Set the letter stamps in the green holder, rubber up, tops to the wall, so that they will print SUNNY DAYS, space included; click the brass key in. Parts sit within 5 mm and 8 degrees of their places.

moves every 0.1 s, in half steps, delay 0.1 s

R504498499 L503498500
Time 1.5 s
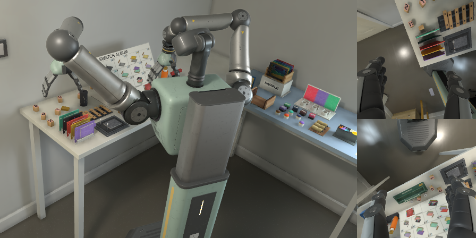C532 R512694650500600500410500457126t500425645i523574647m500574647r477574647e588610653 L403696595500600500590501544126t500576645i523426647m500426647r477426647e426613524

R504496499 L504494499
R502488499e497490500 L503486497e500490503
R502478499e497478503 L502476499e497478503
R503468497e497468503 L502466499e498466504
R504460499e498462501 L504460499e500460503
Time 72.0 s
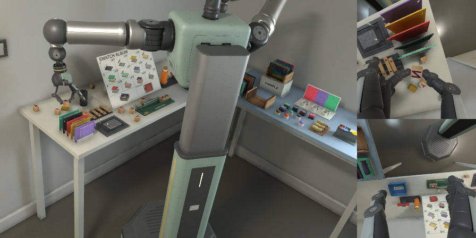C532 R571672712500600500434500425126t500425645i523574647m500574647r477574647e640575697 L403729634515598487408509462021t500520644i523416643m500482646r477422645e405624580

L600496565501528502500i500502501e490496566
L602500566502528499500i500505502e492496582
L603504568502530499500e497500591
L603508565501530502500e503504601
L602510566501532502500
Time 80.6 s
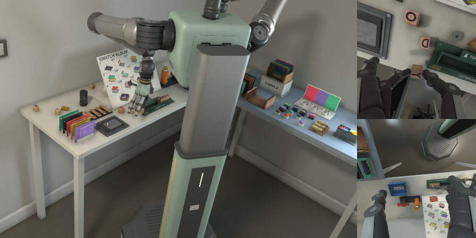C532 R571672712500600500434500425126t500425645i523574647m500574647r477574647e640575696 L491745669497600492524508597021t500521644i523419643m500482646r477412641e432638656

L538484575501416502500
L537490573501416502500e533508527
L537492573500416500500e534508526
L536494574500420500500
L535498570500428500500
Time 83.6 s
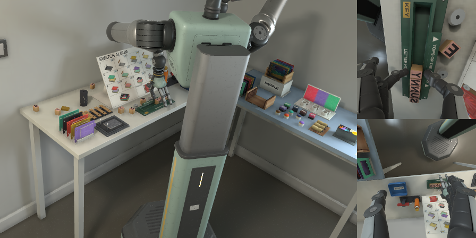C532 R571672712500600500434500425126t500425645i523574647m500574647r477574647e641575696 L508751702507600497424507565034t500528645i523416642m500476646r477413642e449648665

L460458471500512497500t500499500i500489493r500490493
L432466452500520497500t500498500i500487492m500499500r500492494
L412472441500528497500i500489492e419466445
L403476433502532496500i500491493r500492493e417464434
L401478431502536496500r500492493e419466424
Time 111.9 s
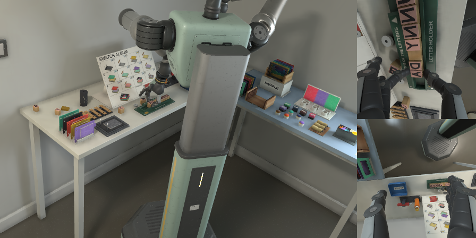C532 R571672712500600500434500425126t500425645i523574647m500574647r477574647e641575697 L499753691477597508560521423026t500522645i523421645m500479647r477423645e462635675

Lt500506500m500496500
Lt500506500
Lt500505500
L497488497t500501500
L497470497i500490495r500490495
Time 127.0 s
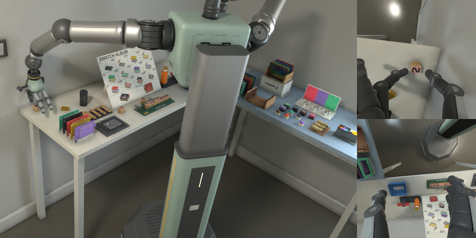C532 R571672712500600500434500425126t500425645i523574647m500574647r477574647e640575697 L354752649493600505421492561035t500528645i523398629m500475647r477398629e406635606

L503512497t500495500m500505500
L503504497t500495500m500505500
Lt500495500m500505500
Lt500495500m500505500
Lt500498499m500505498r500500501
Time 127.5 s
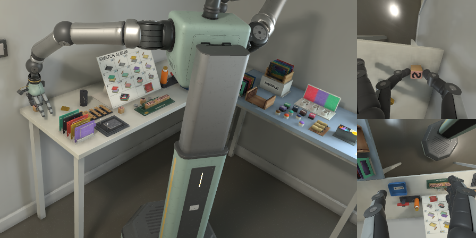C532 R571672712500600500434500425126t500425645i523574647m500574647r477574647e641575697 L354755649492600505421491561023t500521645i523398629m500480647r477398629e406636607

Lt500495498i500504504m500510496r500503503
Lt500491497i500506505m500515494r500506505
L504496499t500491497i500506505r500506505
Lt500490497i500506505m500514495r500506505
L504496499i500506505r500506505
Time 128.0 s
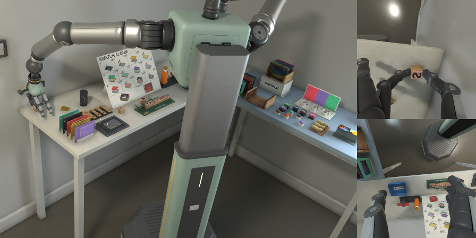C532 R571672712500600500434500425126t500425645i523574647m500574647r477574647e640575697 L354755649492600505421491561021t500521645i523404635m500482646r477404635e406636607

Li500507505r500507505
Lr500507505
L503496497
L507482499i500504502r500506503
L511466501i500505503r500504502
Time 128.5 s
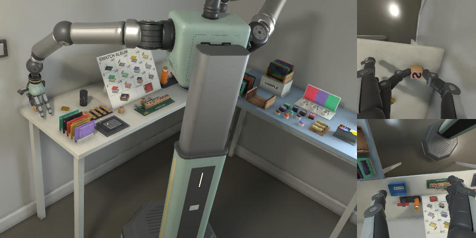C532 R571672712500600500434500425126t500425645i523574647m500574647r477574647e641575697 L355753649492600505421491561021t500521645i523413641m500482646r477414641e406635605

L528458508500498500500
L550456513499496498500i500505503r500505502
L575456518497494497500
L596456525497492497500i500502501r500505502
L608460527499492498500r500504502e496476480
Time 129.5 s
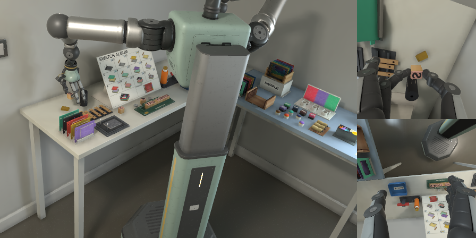C532 R571672712500600500434500425126t500425645i523574647m500574647r477574647e640575697 L402735660493600503416493553021t500521645i523419644m500482646r477422645e404625594

L623494520i500503501
L623498523500502500500e504500561
L624504527500504500500
L621506527500504500500
L623510526500506500500
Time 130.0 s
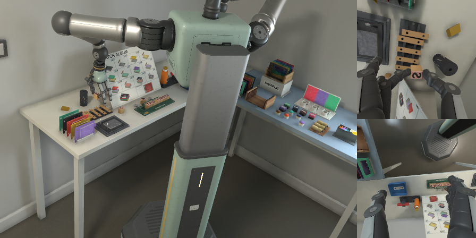C532 R571672712500600500434500425126t500425645i523574647m500574647r477574647e640575697 L435736667493600504417492555021t500521645i523421645m500482646r477422645e406626611

L619512528501506502500
L621514527501506502500e539520610
L618514527500506500500
L621514530500508500500
L615516529501508502500
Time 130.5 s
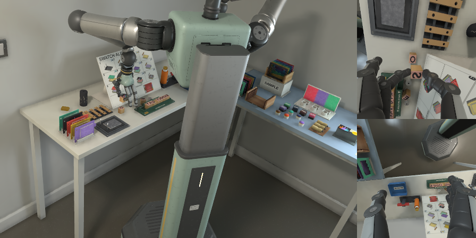C532 R571672712500600500434500425126t500425645i523574647m500574647r477574647e640575696 L467740675492600505421490561021t500521645i523421645m500482646r477422645e417633639

L606518524501506502500
L590516521500504500500
L571512517500504500500
L553508511501504502500e548510543
L529502504
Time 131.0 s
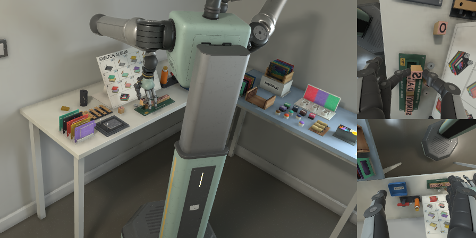C532 R571672712500600500434500425126t500425645i523574647m500574647r477574647e640575697 L490744680490599506424489564021t500521645i523421645m500482646r477422645e434640658

L511500501
hold
hold
L497498497
hold
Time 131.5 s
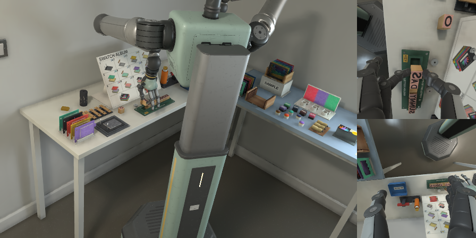C532 R571672712500600500434500425126t500425645i523574647m500574647r477574647e640575697 L491744681490599506424489564021t500521645i523421645m500482646r477422645e436640659

hold
L496500498
hold
hold
hold
L500510497503500500500
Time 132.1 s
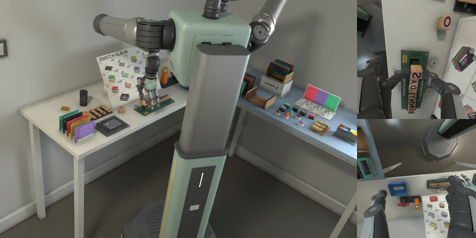C532 R571672712500600500434500425126t500425645i523574647m500574647r477574647e640575697 L491744681490599506424489564021t500521645i523421645m500482646r477422645e435640658

L503520497506498501500
L503526500
L501526502503500500500
L501524502
L503520500t500492497m500510497
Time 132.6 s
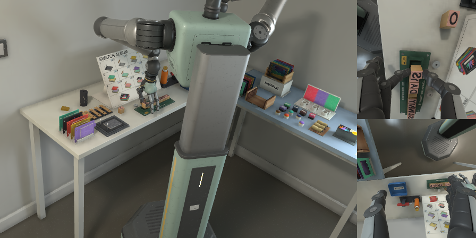C532 R571672712500600500434500425126t500425645i523574647m500574647r477574647e640575697 L491750681490599509424486564021t500521645i523421645m500482646r477422645e437644658

L500512500t500497499m500503499
L500506497t500501500m500499500
L500502497
Lt500501500
Lt500501500m500499500
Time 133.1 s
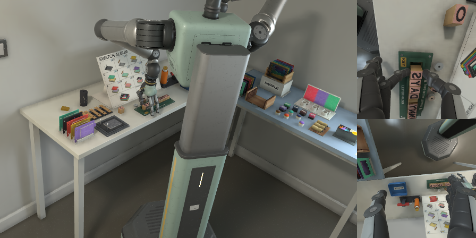C532 R571672712500600500434500425126t500425645i523574647m500574647r477574647e640575697 L492753682490599509424486564025t500523645i523421645m500480646r477422645e437645658

Lt500504500m500497500
Lt500506500i500492496m500494500r500492496
Li500486492m500493500r500484491
Lt500502500i500486492m500493500r500483490
L502500499i500487491m500497500r500485490
Li500489492m500500501r500489492
Li500491493m500502500r500493494
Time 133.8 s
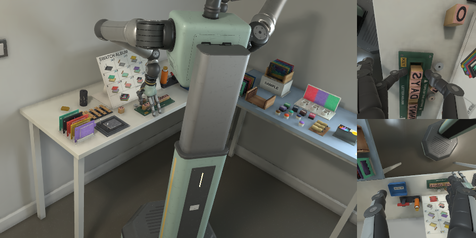C532 R571672712500600500434500425126t500425645i523574647m500574647r477574647e640575697 L492753682490599509424486564036t500527645i523404634m500473646r477402633e437646658

Lr500496496
Lm500501500
L500490497t500501500i500498499r500496496
L500474497r500496496
L491464495499502498500
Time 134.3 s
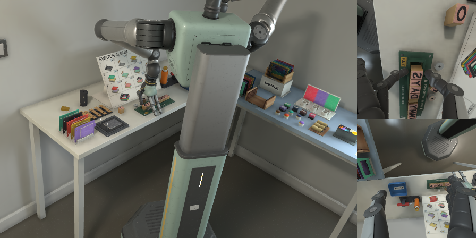C532 R571672712500600500434500425126t500425645i523574647m500574647r477574647e640575697 L492752681490599509424486564035t500527645i523397629m500474647r477401633e437644658

L477464491497506497500
L460468483496512495500i500499499
L442470478496516495500i500498498
L425470472495522494500r500496496e432460434
L411472467494526492500e428458417
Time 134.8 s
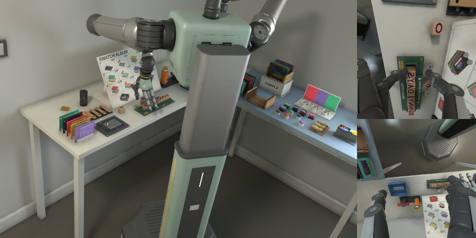C532 R571672712500600500434500425126t500425645i523574647m500574647r477574647e641575697 L479742677495600506432492573036t500528645i523399631m500474647r477402633e423636647

L398472465494530489500e427458397
L393474461493532488500e435464387
L390476461494532487500r500496496e449468389
L391480463495532488500e463470398
L390482464497534487500
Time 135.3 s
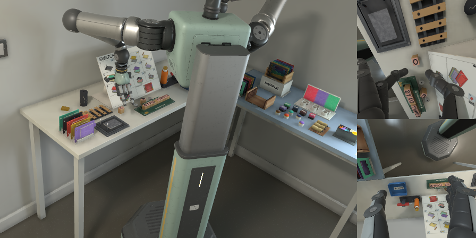C532 R571672712500600500434500425126t500425645i523574647m500574647r477574647e641575696 L453736668506600500453503588036t500528645i523399631m500474647r477402633e407626617

L388484465497534487500
L388490465498534488500r500496496
L389496470500534487500
L390506474501534486500
L390514480506534485500e499496506
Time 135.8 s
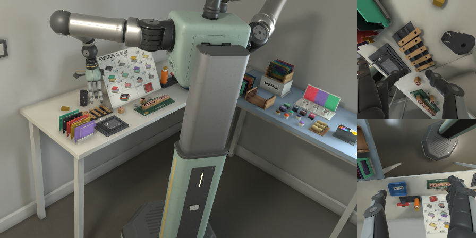C532 R571672712500600500434500425126t500425645i523574647m500574647r477574647e640575697 L420734659519598493488509599036t500528645i523399631m500474647r477403634e404624601

L391524484506534485500e503508529
L397534495507534486500r500496496e510528549
L409544497508530488500e512536565
L423544501510524490500
L441534504508520494500
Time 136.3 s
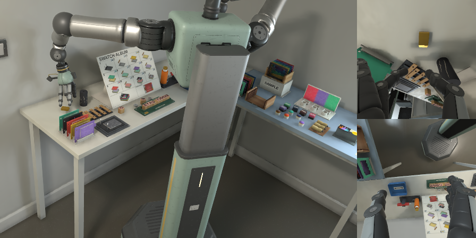C532 R571672712500600500434500425126t500425645i523574647m500574647r477574647e640575697 L395743657531595492515504599036t500528645i523399631m500474647r477403634e407630614

L456528503506514495500
L474516500506508498500r500496497e516538538
L492504499503504500500e510522515
hold
Lr500496496
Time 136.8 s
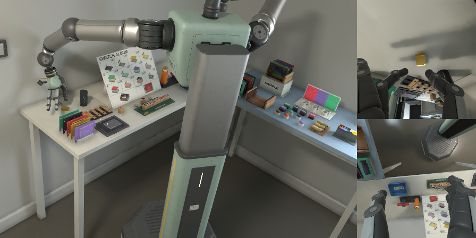C532 R571672712500600500434500425126t500425645i523574647m500574647r477574647e641575697 L386749658534594492525499597036t500528645i523399631m500474647r477401633e410637622

hold
L502498499r500496497
L502500499r500497498
L501506504r500496496
L499514508r500499499
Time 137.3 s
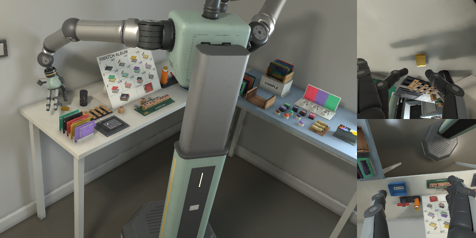C532 R571672712500600500434500425126t500425645i523574647m500574647r477574647e640575697 L386750659534594492525499597036t500528645i523399631m500474647r477399631e411638623

L499518508r500498498
L499520506
L501526504
L503530500t500498500i500498498m500502500r500498498
L503526500t500494500m500505500
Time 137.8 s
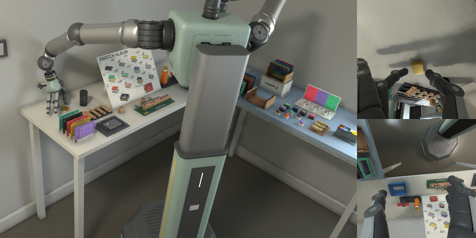C532 R571672712500600500434500425126t500425645i523574647m500574647r477574647e640575697 L385757661534594492525499597035t500528645i523399631m500475647r477399631e415645630

L502516499t500491500m500509500
L503508497t500489500i500498498m500511500
Lt500496499m500507499r500498498
L504504499t500489495i500501501m500518493r500501500
Lt500482491i500504503m500528486r500504503
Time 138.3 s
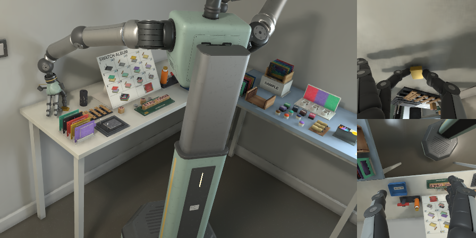C532 R571672712500600500434500425126t500425645i523574647m500574647r477574647e640575697 L385759661533594492525499597022t500521645i523400632m500481646r477401632e417648631

L504500499t500480491i500506505m500530485r500506505
L503482497t500480492i500507505r500505504
L506458498500498500500i500506505r500503502
L514432501500490500500t500486495i500507505m500522491r500503502
L527416501499480498500t500492498i500507504m500513496r500503502
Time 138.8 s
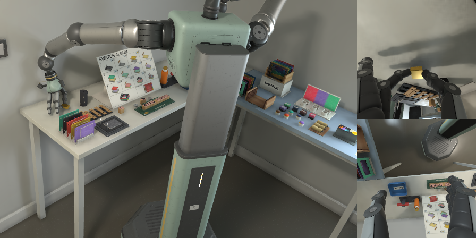C532 R571672712500600500434500425126t500425645i523574647m500574647r477574647e640575697 L386751661534594493522499598020t500520644i523409638m500482646r477409639e412640625

L547414503496462495500t500490497i500504503m500516495r500503502
L562420506492444494500t500487496i500503501m500519493r500503502
L569436508490434490500t500484494i500503501m500523490
L571452511489428486500t500482493i500499499m500525488
L570466509488426482500t500481492m500528487
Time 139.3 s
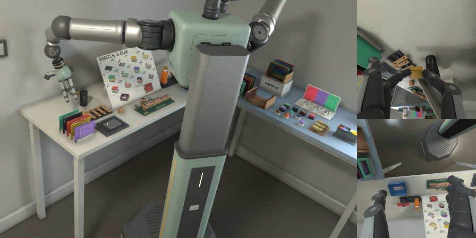C532 R571672712500600500434500425126t500425645i523574647m500574647r477574647e641575697 L404732664540591508463508593020t500521645i523417644m500482646r477413641e405629601

L572474508485424479500t500480492m500529486
L569480508485424476500
L566486508484424474500
L566490508481424471500
L565494506482428468500
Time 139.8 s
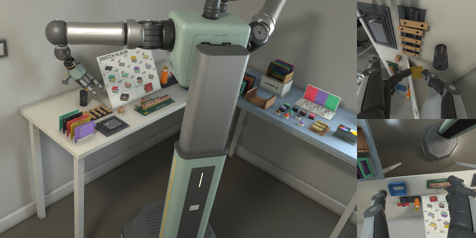C532 R571672712500600500434500425126t500425645i523574647m500574647r477574647e640575697 L422728667548584527417533544020t500520644i523415643m500482646r477413641e405628584

L565496506481428464500
L563498507479428463500
L563500507480432460500
L563502507480434457500
L562504506479436455500
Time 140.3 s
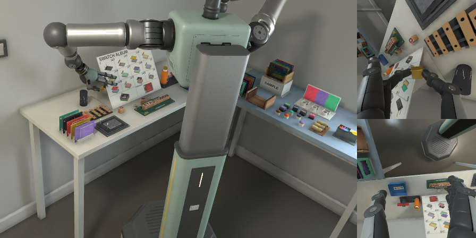C532 R571672712500600500434500425126t500425645i523574647m500574647r477574647e640575697 L440728669553572545428566479020t500520644i523415643m500482646r477413641e406627576

L565506506476438452500
L563506507476440449500
L565508506478442448500
L568510506475444445500
L569512508476448442500
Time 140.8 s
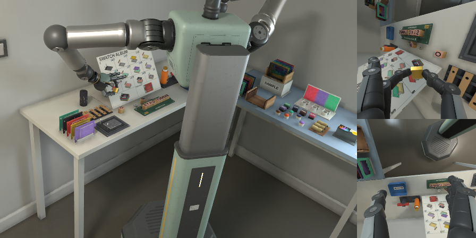C532 R571672712500600500434500425126t500425645i523574647m500574647r477574647e640575697 L457730672556557560490576436020t500520644i523415643m500482646r477413641e407631576

L569514508476450442500e499532527
L572516508477452441500
L574518511477454438500
L576524507477460438500
L574530508480466441500
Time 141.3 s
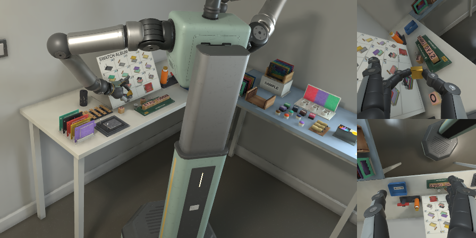C532 R571672712500600500434500425126t500425645i523574647m500574647r477574647e640575697 L477735675556540572556546431020t500520644i523415643m500482646r477413641e408643584

L568538506481470448500
L546540506488480466500
L531540503493490479500
L513522500498496491500
hold
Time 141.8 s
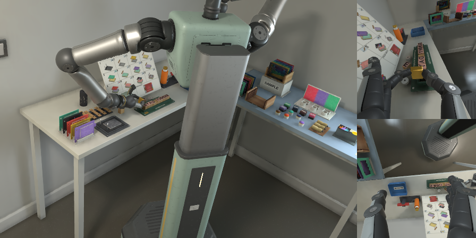C532 R571672712500600500434500425126t500425645i523574647m500574647r477574647e640575697 L486744676555533576573524436020t500520644i523415643m500482646r477413641e413658590

hold
hold
L513500500495502497500
L523504499491504492500
L518512500494502492500
L508520501
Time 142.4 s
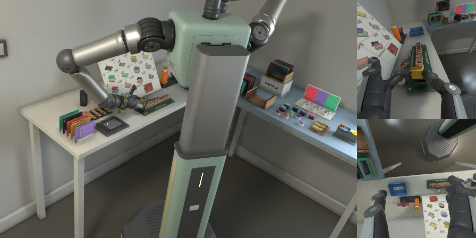C532 R571672712500600500434500425126t500425645i523574647m500574647r477574647e640575697 L489745676558534574573519434020t500520644i523415643m500482646r477413641e413660591

L504524502
L503524500
L500520497
L500516497t500485494i500497498m500522491
L500512497t500495498i500499499m500508497
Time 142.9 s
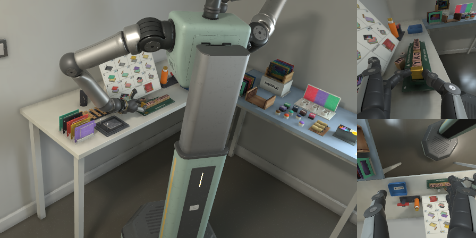C532 R571672712500600500434500425126t500425645i523574647m500574647r477574647e640575697 L489752677558534574573518434020t500520644i523415643m500482646r477413641e416664593

L499508498t500501500i500499500m500500501e502502509
L500504497m500499500
L500502497t500501500
Lt500501500m500500499
Lt500503500i500498499m500498500r500498499
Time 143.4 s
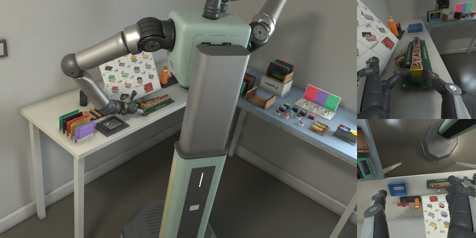C532 R571672712500600500434500425126t500425645i523574647m500574647r477574647e640575697 L489753677558534574573518434024t500522645i523415643m500480646r477413641e416665594

Lt500505500m500495500
Lm500496500
Lt500502500i500493495r500494496
Lt500501500r500491493
Li500488491m500499500r500493495
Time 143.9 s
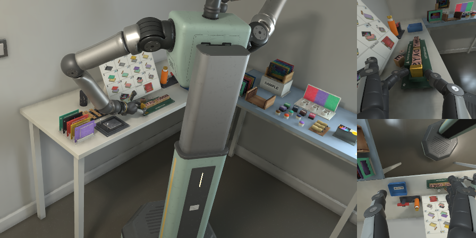C532 R571672712500600500434500425126t500425645i523574647m500574647r477574647e640575697 L489753676558534574573518434033t500527645i523412640m500476646r477409639e416664594

Li500491493
Lr500496497
Li500496497r500496496
Li500496496r500496496
Lr500496496
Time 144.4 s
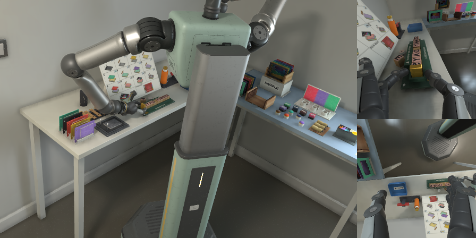C532 R571672712500600500434500425126t500425645i523574647m500574647r477574647e640575697 L489753676558534574573518434034t500527645i523404635m500475646r477403634e416664594

Li500496497r500493494
Li500497497r500492493
L502496499r500494494
L502484499i500496497r500498498
L503470497
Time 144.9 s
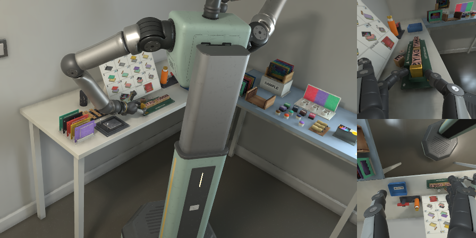C532 R571672712500600500434500425126t500425645i523574647m500574647r477574647e640575697 L489752676558534574573518434034t500527645i523404635m500475646r477398630e416664594

L512470493i500496497r500497498
L525478487i500496496
L528492484i500496496r500498498
L524504485
L515512490
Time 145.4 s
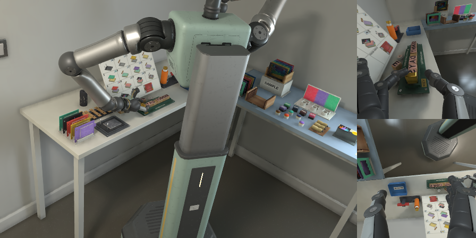C532 R571672712500600500434500425126t500425645i523574647m500574647r477574647e640575697 L494748674558534574573518434034t500527645i523399630m500475646r477397629e415663592

L503516495
L500514497
L499512496
L498512494
Lm500500501
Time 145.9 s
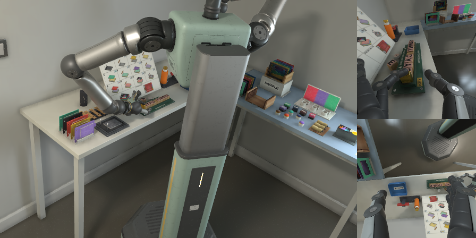C532 R571672712500600500434500425126t500425645i523574647m500574647r477574647e640575697 L495750673558533574573519434034t500527645i523398629m500475646r477397629e416665592

hold
hold
L499506496
L499504496497500500500
L500502497500500500500
L500498497
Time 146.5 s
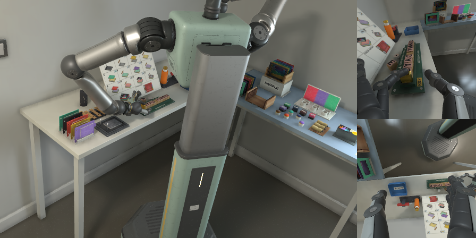C532 R571672712500600500434500425126t500425645i523574647m500574647r477574647e640575697 L495750673558533574573520434034t500527645i523398629m500475647r477397629e416665592

L500490497
L502484499
L502488499
hold
hold
